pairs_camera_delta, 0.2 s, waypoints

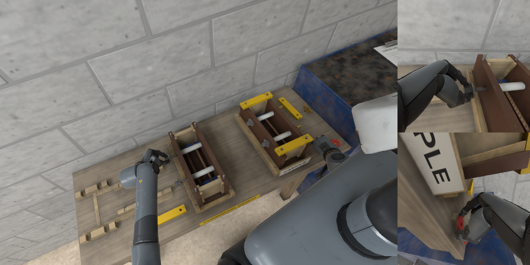R 570 70 1006, 60 12 79, -44 -77 45, 21, tips 16 17 124, 25 64 125, 6 44 67, -13 40 59. L -150 117 970, 66 19 73, 53 58 -63, 6, tips 16 -28 123, 24 -57 125, 6 -44 67, -13 -41 58. Base. Camera 931, -10 -57 -82

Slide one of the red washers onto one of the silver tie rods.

R: position x=-2 y=-6 z=-9 rotation rx=-0.1 ry=-0.7 rz=+0.8 grip=-15 thumb thumb_x=+3 thumb_y=+17 thumb_z=-3 index index_x=-1 index_y=-16 index_z=-5 middle middle_x=+0 middle_y=+0 middle_z=-2 ring ring_x=+0 ring_y=+1 ring_z=-2 | L: position x=+4 y=-1 z=+0 rotation rx=+0.0 ry=+0.1 rz=+0.1 grip=-6 thumb thumb_x=+2 thumb_y=-16 thumb_z=-4 index index_x=-1 index_y=+15 index_z=-6 middle middle_x=+0 middle_y=+0 middle_z=-2 ring ring_x=+0 ring_y=+0 ring_z=-1 | base forward=+0 left=+0 turn_left=+0.0
